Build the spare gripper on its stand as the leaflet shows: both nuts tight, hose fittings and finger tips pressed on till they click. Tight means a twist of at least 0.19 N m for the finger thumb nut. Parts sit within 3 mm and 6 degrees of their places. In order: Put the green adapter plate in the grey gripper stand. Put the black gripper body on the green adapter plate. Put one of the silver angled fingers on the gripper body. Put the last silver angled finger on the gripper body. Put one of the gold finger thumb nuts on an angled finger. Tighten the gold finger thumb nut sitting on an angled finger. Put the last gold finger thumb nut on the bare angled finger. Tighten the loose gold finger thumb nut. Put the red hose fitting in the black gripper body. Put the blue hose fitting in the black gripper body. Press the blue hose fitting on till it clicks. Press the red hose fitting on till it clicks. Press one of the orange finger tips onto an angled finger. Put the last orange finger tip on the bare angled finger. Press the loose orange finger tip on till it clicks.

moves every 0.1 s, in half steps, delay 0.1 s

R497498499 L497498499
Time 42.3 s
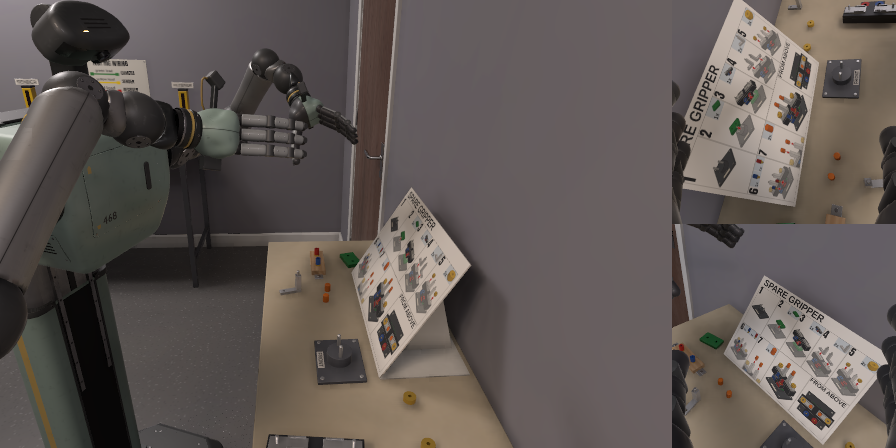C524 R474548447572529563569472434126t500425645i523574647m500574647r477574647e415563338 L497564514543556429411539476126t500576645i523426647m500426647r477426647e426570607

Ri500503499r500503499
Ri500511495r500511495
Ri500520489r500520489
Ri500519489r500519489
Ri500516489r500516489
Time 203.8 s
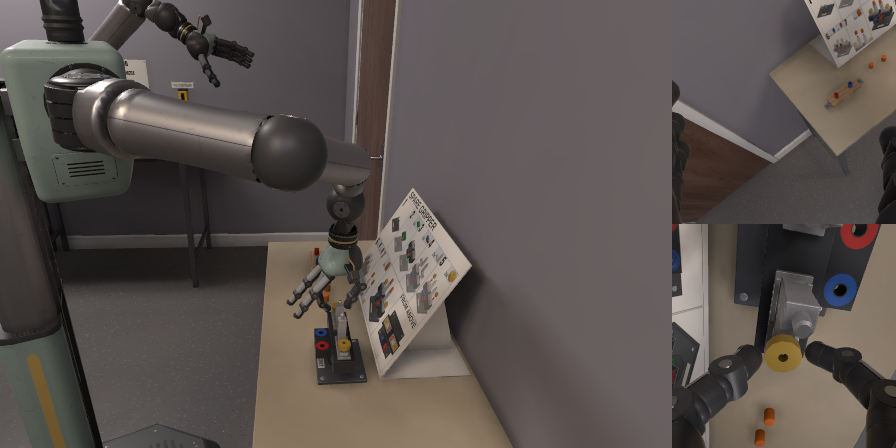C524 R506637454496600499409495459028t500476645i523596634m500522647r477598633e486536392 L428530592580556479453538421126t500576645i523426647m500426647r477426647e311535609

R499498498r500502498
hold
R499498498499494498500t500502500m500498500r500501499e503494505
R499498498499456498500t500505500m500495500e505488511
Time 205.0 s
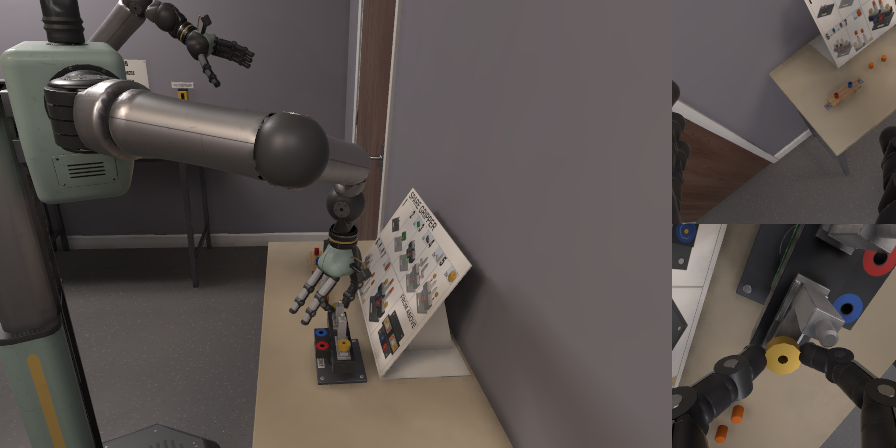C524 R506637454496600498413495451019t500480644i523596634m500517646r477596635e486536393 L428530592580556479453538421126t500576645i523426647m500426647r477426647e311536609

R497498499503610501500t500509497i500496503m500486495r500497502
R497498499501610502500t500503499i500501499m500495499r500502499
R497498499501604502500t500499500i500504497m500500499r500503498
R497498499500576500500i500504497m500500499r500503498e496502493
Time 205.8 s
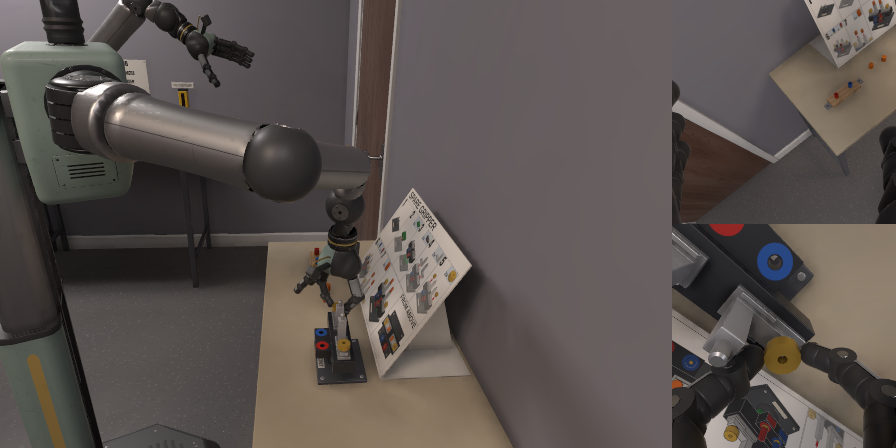C524 R506637454496600503417495555023t500478644i523595636m500519646r477594636e485539389 L428530592580556479453538421126t500576645i523426647m500426647r477426647e312536609

R497500499499390498500e509486518
R497500499499390498500i500502498m500502500r500502498
R500498500499390498500t500500501i500508494m500500501r500508493
R499498498500390500500t500503501m500497501
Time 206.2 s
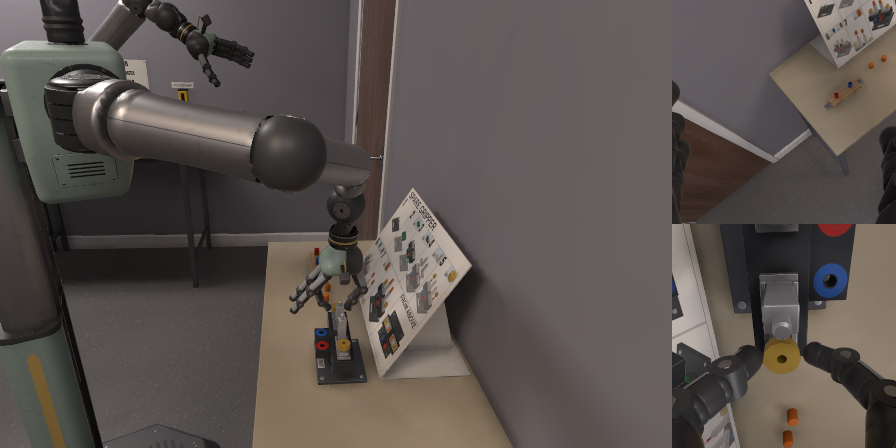C524 R506637454495600499403495477027t500476644i523595635m500521646r477594636e486536392 L428530592580556479453538421126t500576645i523426647m500426647r477426647e311535609

R499498498500394500500r500508493
R499500498499422498500t500501500m500499500e506488512
R497500499499464498500t500505499i500499501m500493498r500503497
R497498499500528500500t500509497i500496503m500486495r500500499
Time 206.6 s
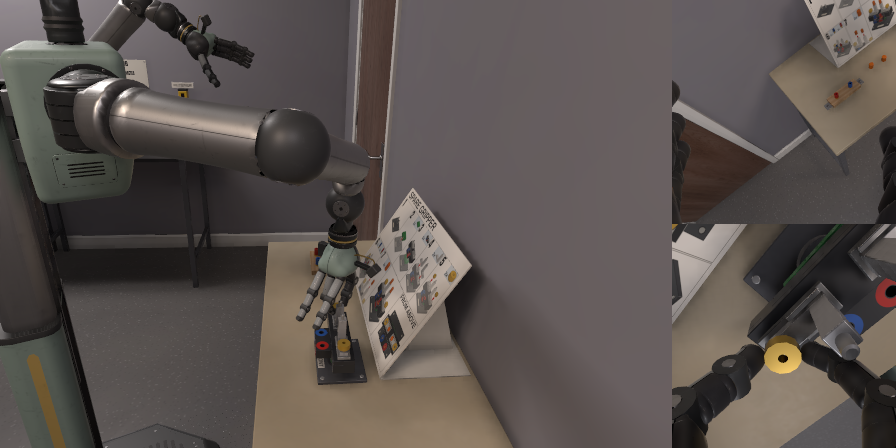C524 R506637454497600496444495418023t500478645i523602630m500519647r477599632e487534394 L428530592580556479453538421126t500576645i523426647m500426647r477426647e311536609

R496498497501582502500t500513495i500494505m500480492r500497503
R498498496503606501500i500494505m500482493r500495504
R499498498500610500500t500509497m500487495r500497502
R498498496500612500500t500503499i500501499m500496499r500501500e495508489
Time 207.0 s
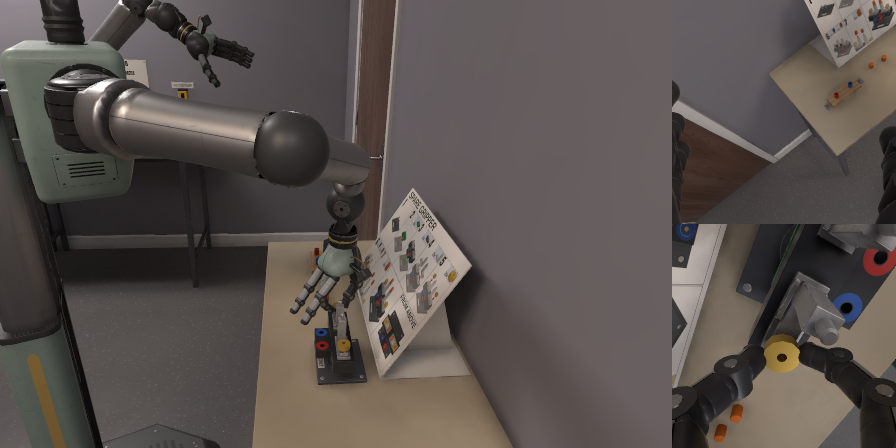C524 R506637454496600498413495450019t500480645i523597634m500516646r477595636e486536392 L428530592580556479453538421126t500576645i523426647m500426647r477426647e311536609

R499500494500606500500t500499500i500503497m500501500r500503497
R498500492501578502500m500502500r500503498
R497498495501538502500t500499500m500501500
R498500496500474500500t500499500m500501500
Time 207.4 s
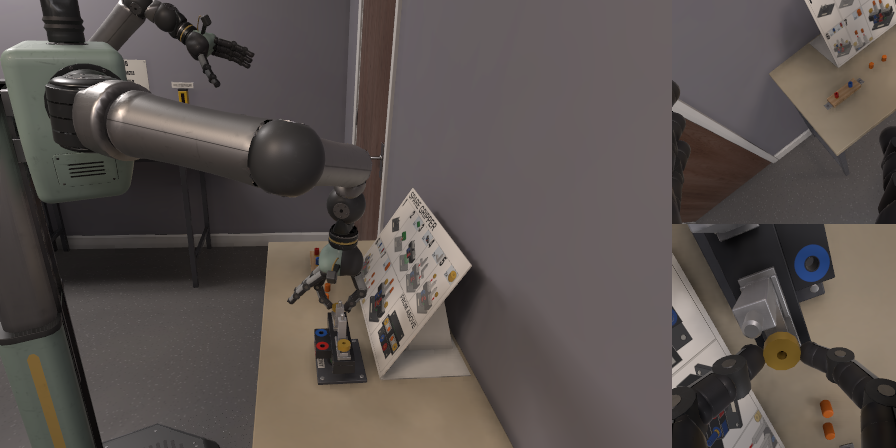C524 R506637455496600501402495522022t500478645i523598633m500518647r477594636e485538390 L428530592580556479453538421126t500576645i523426647m500426647r477426647e311536609

R499500498499418498500t500497500m500503500
R498498501499394498500t500497500e509486518
R498498501500398500500r500502499
R500498500500436500500t500499500i500502499m500502500r500504497
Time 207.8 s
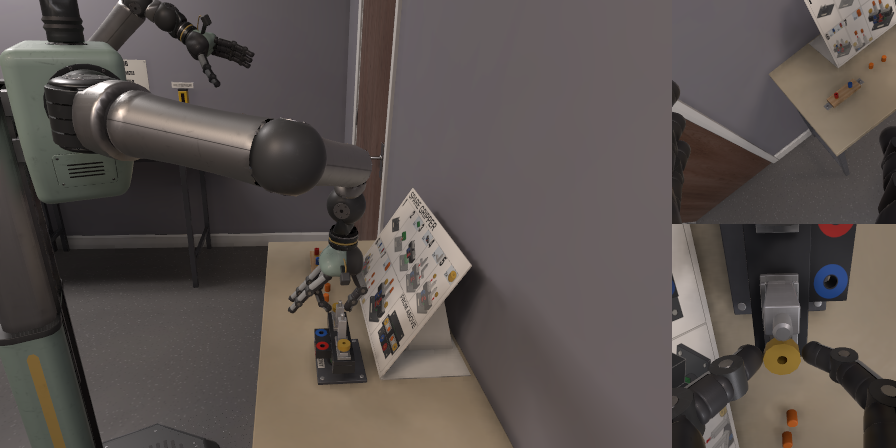C524 R506637454495600499403495476027t500476645i523599632m500520647r477596635e486537392 L428530592580556479453538421126t500576645i523426647m500426647r477426647e311536609

Ri500503498m500502500r500505496
R498498496r500505496
R498498496500500500500i500501499r500504497
hold
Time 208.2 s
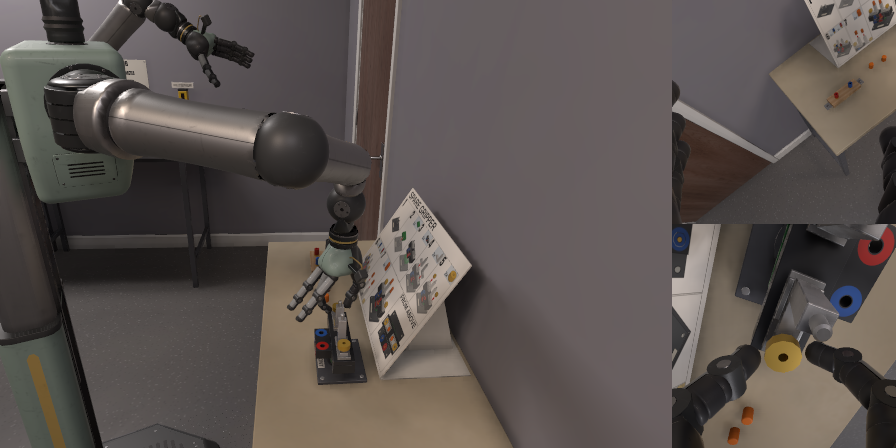C524 R506637454496600498414495450030t500475645i523602630m500522647r477600631e487536393 L428530592580556479453538421126t500576645i523426647m500426647r477426647e311536609

hold
R497500499500484500500i500502498
R499500498500466500500
R499498498499454498500
